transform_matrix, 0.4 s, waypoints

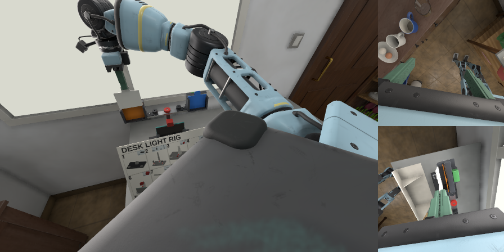R 574 -258 1204, 0 0 -100, 85 -53 0, 1. L 347 479 1215, 0 0 -100, 0 -100 0, 110. Base. Head -49 43. Camera 76 -62 1441, 48 -55 -68, -75 -66 0
right matrix: 0.526 0.851 0.001 0.574 0.851 -0.526 -0.002 -0.258 -0.001 0.002 -1.000 1.204; gripper: 0.001
left matrix: 1.000 0.002 0.001 0.347 0.002 -1.000 0.001 0.479 0.001 -0.001 -1.000 1.215; gripper: 0.110
base: 0.000 0.000 0.000
head: -0.851 0.751

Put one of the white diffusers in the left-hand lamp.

right matrix: 0.518 0.855 0.002 0.578 0.855 -0.518 0.011 -0.261 0.010 -0.004 -1.000 1.191; gripper: 0.000
left matrix: 1.000 0.002 0.001 0.347 0.002 -1.000 0.002 0.478 0.001 -0.002 -1.000 1.215
head: -0.836 0.748
